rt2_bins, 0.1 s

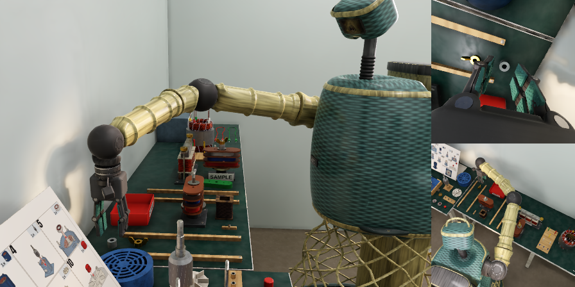R 841 255 58, -1 -1 -100, 99 -15 -1, 44. Base. Camera 675 1159 534, -11 -96 -27, -99 11 2

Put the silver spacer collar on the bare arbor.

0 128 128 127 128 128 128 154 128 128 128
